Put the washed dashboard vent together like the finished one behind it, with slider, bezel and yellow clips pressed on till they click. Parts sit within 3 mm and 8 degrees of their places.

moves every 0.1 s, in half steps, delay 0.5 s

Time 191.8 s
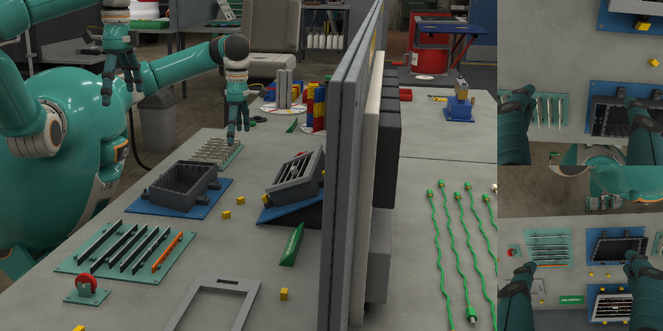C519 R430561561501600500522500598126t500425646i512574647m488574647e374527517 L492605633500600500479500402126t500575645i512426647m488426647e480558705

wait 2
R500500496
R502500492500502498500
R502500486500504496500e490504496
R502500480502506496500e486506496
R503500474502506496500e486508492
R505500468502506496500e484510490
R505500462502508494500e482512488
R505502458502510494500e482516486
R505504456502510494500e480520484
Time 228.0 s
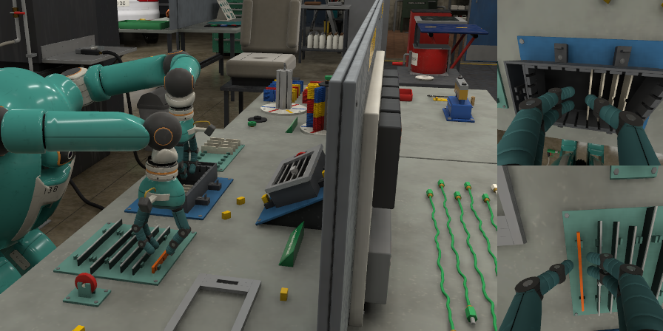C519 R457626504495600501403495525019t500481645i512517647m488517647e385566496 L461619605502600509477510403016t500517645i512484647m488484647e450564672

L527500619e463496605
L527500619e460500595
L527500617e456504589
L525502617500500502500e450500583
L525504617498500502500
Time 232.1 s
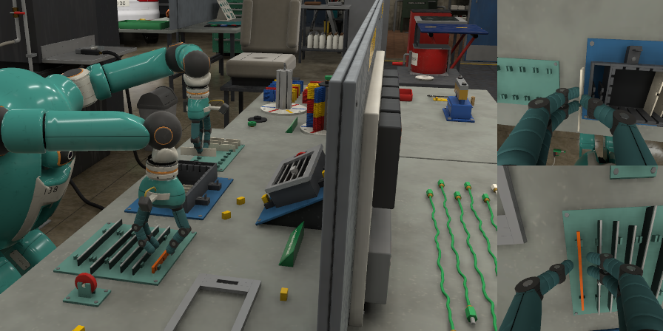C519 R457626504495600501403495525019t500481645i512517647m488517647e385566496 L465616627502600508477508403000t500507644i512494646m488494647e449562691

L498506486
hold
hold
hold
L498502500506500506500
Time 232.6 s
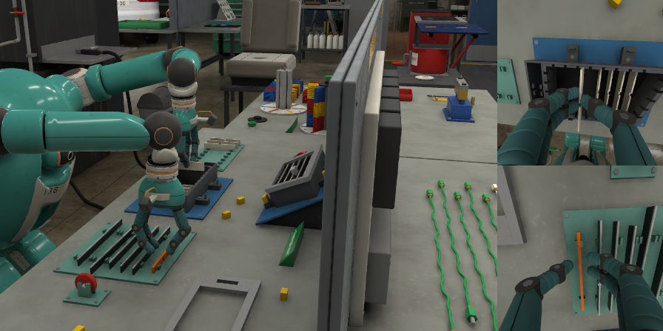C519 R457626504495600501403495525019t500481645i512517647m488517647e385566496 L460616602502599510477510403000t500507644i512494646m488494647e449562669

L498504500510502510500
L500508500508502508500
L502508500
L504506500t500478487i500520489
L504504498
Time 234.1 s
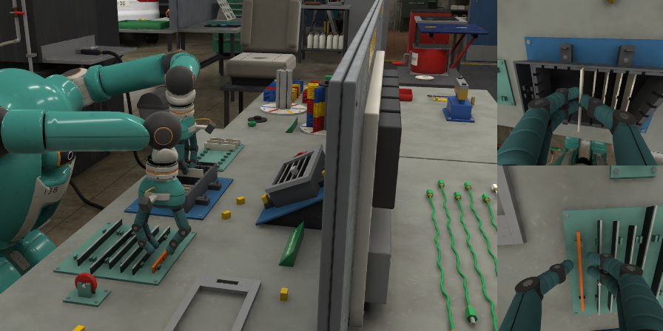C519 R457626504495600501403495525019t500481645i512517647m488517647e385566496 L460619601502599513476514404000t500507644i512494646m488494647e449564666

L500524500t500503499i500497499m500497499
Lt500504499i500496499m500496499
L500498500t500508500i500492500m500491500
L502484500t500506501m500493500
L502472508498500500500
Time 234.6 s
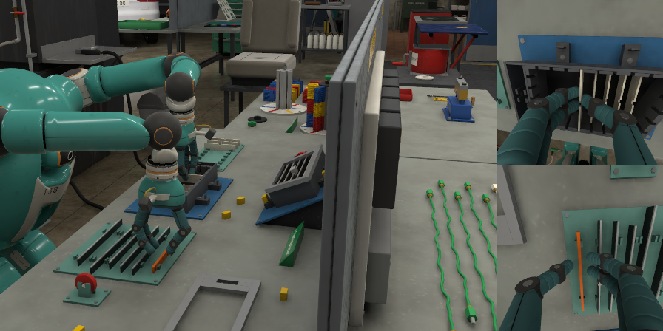C519 R457626504495600501403495525019t500481645i512517647m488517647e385566496 L460625601502599514476514404001t500510645i512492647m488492647e450567666

L509464540i500498500
L518462578498500502500
L525474607496500502500
L527490621e491492622
L527498625498498500500e483496618
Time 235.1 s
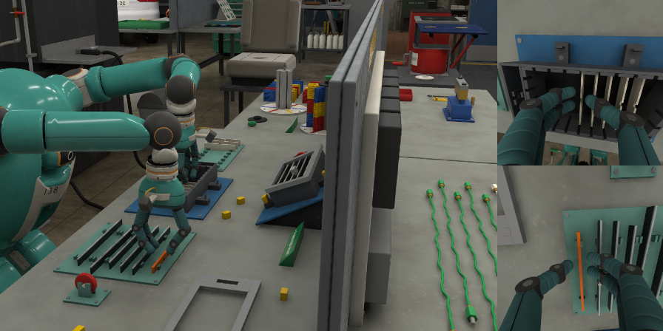C519 R457626504495600501403495525019t500481645i512517647m488517647e385566496 L460623602502599513476513404016t500517645i512484646m488484647e450566667

L527498623e473500617
L529500623498500502500e465502611
L529502625e459504603
L527498623498500500500e452500597
L527502623498500500500
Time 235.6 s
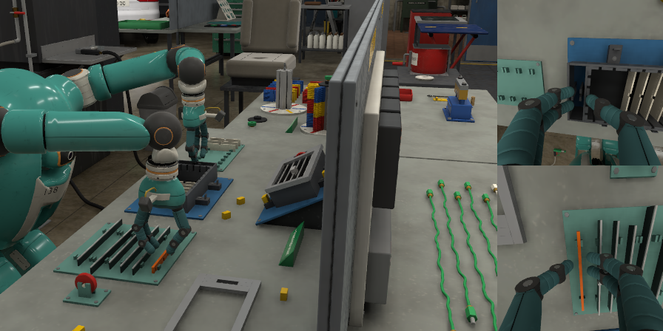C519 R457626504495600501403495525019t500481645i512517647m488517647e385566496 L466617630502599510477510403017t500517645i512483646m488484647e448563695

L527502623498500502500
L527504621
L525518613498500500500
L522530597498500500500
L515534560
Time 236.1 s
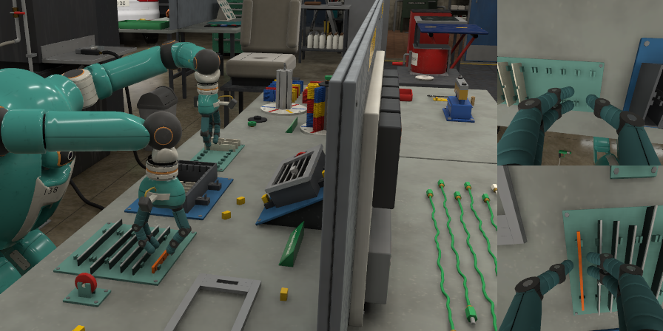C519 R457626504495600501403495525019t500481645i512517647m488517647e385566496 L473618664501600507476507403017t500517645i512483646m488484647e436564723

L505530524500500500500
L502518504
hold
hold
hold
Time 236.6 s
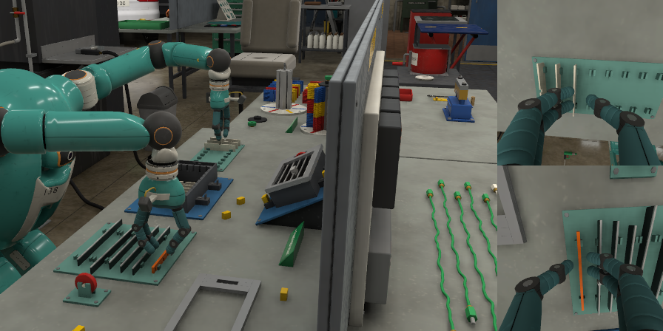C519 R457626504495600501403495525019t500481645i512517647m488517647e385566496 L478623691500600505476505403017t500517645i512483646m488484647e424566737

L500514500t500496500i500504500m500505500
L500526500
L500524500t500496500i500504500m500505500
L500512500t500496500i500505500m500505500e498498502
Lt500496500m500505500e498492500
Lt500496500i500505500m500505500
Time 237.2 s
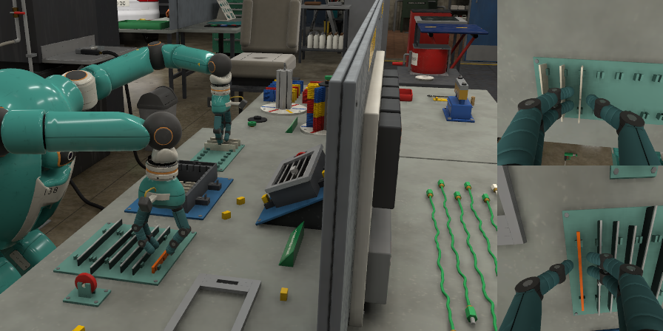C519 R457626504495600501403495525019t500481645i512517647m488517647e385566496 L478626691501600505476505403017t500517645i512483646m488484647e423567738

Lt500496500i500505500m500505500
Lt500496500i500505500m500501500
Lt500496498i500503498m500504498
L500498500t500487493i500509495m500512494
L500488500t500479487i500516491m500519490
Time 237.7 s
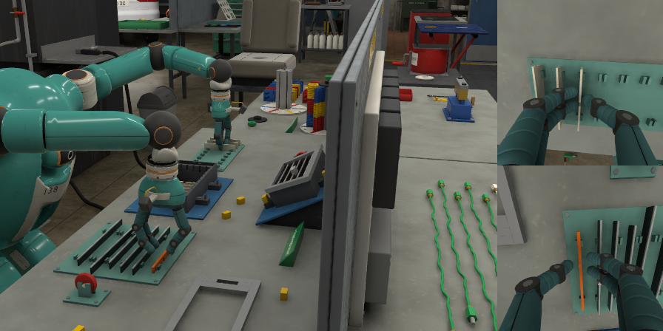C519 R457626504495600501403495525019t500481645i512517647m488517647e385566496 L478630691500600505476505403003t500511645i512490646m488491647e423567738

L500470496t500476485i500518490m500520489
L495446474t500478487i500518491
L487432446m500520490
L482448416
L477472395502498500500
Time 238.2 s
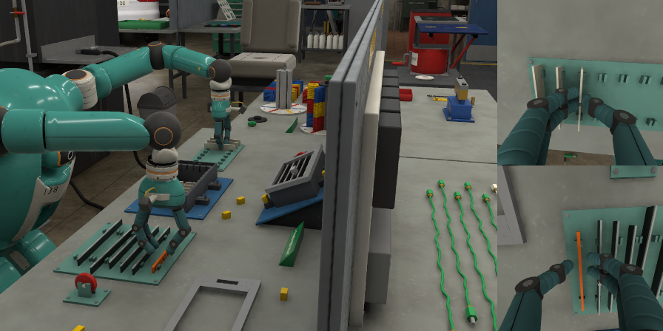C519 R457626504495600501403495525019t500481645i512517647m488517647e385566496 L478629691500600505476505403000t500508645i512493646m488493646e423566738

L475490385
L475496383502500500500e552494427
L473500383e548490421
L475500383500500498500
L475500383500500498500
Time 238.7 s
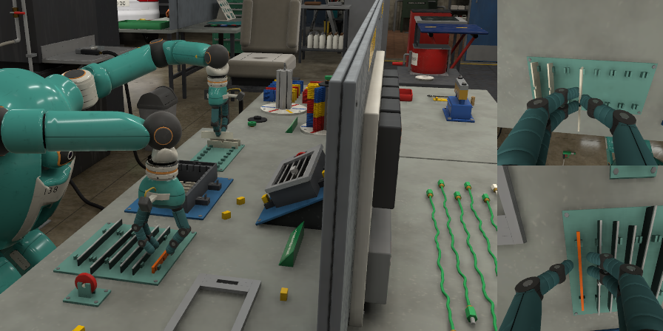C519 R457626504495600501403495525019t500481645i512517647m488517647e385566496 L475616677501600505477505403000t500507644i512493646m488494646e431564730

L475500383
L475500383502500500500
L473500385e521492394
L475500387
L477500397500500498500
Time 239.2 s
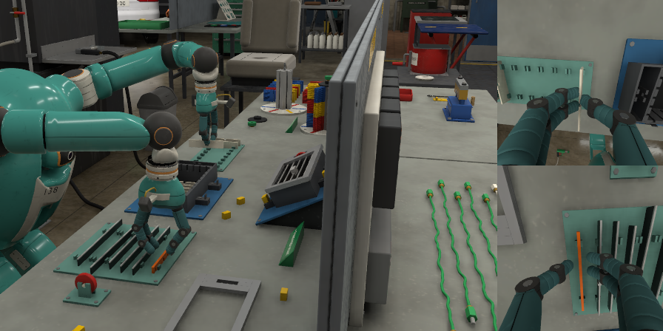C519 R457626504495600501403495525019t500481645i512517647m488517647e385566496 L468616642501600507477507403000t500507644i512493646m488494646e444563707

L484504430
L491506462
L496506486500500500500
hold
hold
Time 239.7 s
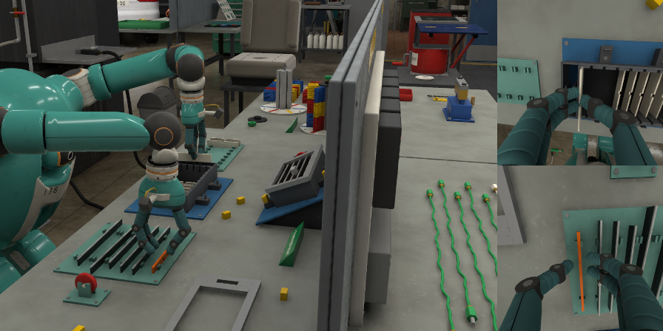C519 R457626504495600501403495525019t500481645i512517647m488517647e385566496 L463615614501600509477509403000t500507644i512493646m488494646e450562679

hold
L500502500502502506500
L500506500504504512500
L500508500504504510500
L502508500
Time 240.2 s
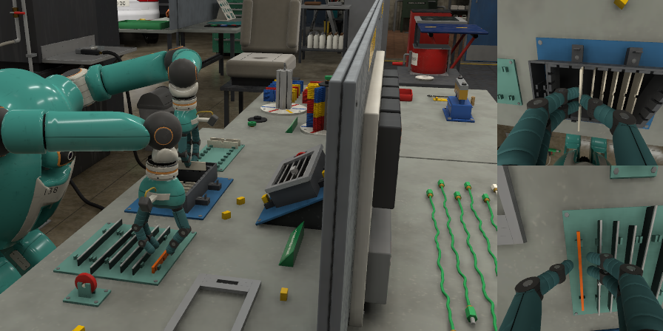C519 R457626504495600501403495525019t500481645i512517647m488517647e385566496 L461616606502600510477510403000t500507644i512493646m488494646e450562673

L504506500
L504504498
L500506500498500494500
L498508500498500490500
L498506500498500492500
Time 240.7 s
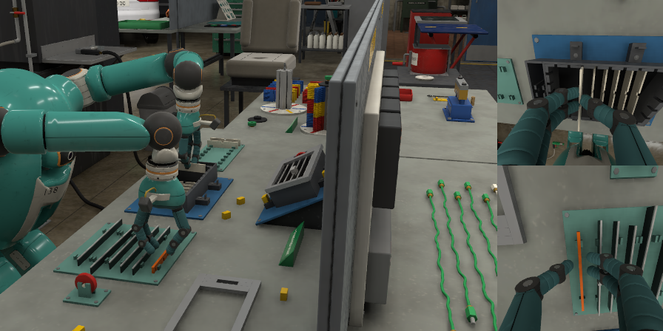C519 R457626504495600501403495525019t500481645i512517647m488517647e385566496 L461618606496599512474510404000t500507644i512493646m488494646e450564672

L500502500
hold
hold
L502494500
L502488500
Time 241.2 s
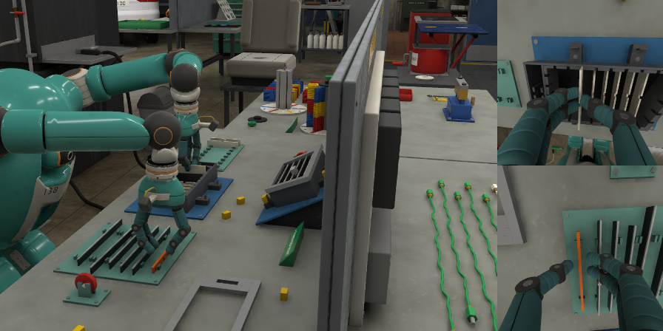C519 R457626504495600501403495525019t500481645i512517647m488517647e385566496 L461619606501599511475511404000t500507644i512493646m488494646e450564673

L500488500
L498490500
hold
L500498500t500479488m500521489
hold
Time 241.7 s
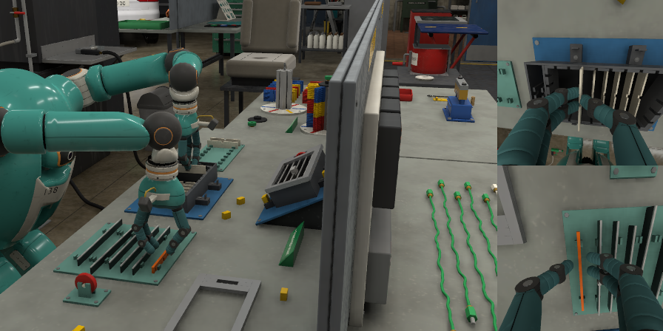C519 R457626504495600501403495525019t500481645i512517647m488517647e385566496 L461618606501599511475511404000t500507644i512493646m488494646e450563673

hold
L500502500502500508500
L498506500504500512500
L500508500504500508500
L500508500
L504506500
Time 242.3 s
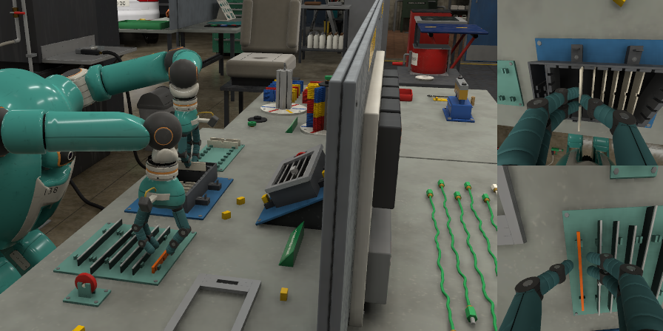C519 R457626504495600501403495525019t500481645i512517647m488517647e385566496 L461617606501599511475510404000t500507644i512493646m488494646e450563673

L504506498
L500506498498500496500
L496508500496500490500
hold
hold
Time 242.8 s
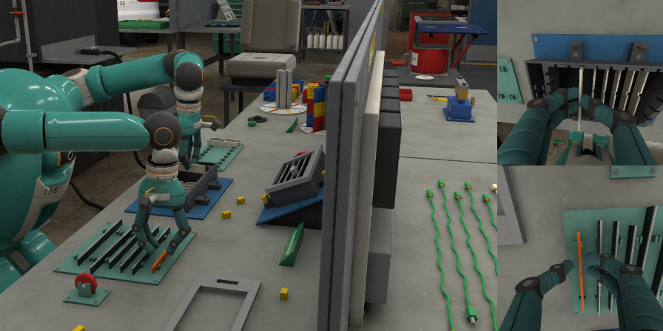C519 R457626504495600501403495525019t500481645i512517647m488517647e385566496 L461618606495599513474511404000t500507644i512493646m488494646e450564671

hold
L500518500t500484491i500514493m500516492
L500534500t500494498i500505498m500506498
L500536500t500501500i500499500m500499500
L502524500t500502500i500498500m500498500
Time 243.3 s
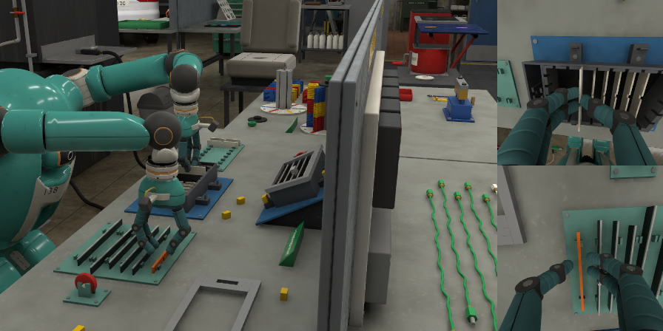C519 R457626504495600501403495525019t500481645i512517647m488517647e385566496 L461620606500599511475511404000t500507644i512493646m488494646e450564672

L500512500t500503500i500497500m500497500
L500498500t500503500i500496500m500496500
L500484502t500507500i500494500m500492500
L502472508498498500500
L509464540t500504501i500496501e499476542
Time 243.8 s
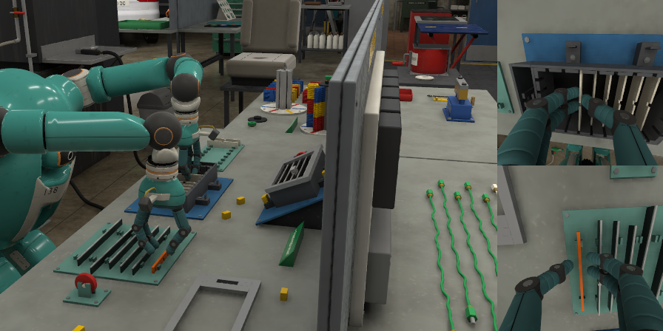C519 R457626504495600501403495525019t500481645i512517647m488517647e385566496 L461626606500599511475511404001t500510645i512491646m488492647e451568673

L518462578e494476578
L525474609498500500500e489482606
L529490625498500500500i500499500
L531494627
L529500627500500500500t500501500
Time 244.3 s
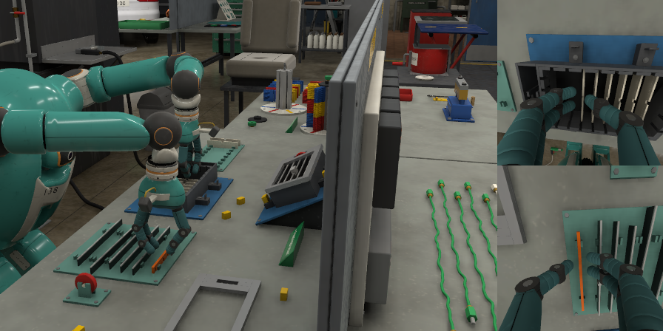C519 R457626504495600501403495525019t500481645i512517647m488517647e385566496 L462621610500599510475510404015t500517645i512485646m488484647e450565677

L529500627498500500500
L529500629
L529502629500498500500
L529502629500498500500e442494581
L529502629498500500500
